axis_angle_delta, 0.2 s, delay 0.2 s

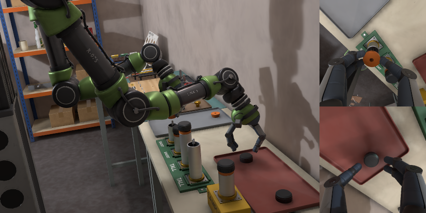R 623 -160 895, -3 2 -100, -73 68 4, 50, tips 0 -34 145, 12 33 146, -12 33 146. L 462 93 971, -2 3 -100, 62 -79 -3, 30, tips 0 23 144, 12 -24 146, -12 -25 146. Base. Camera 68 -1099 1439, 27 91 -33, 94 -31 -10

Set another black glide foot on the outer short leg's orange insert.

right position: 0.3 -0.3 -0.2; rotation: -0.38 -0.92 0.09 0.4; gripper: 5.1; thumb: 0.0 -0.1 0.0; index: 0.0 -0.1 0.0; middle: 0.0 0.0 0.0
left position: -0.1 -0.2 -0.3; rotation: -0.95 -0.30 -0.01 0.4; gripper: 1.6; thumb: 0.0 -2.1 -0.8; index: 0.0 2.0 -0.7; middle: 0.0 2.1 -0.7
base: 0.0 0.0 0.0
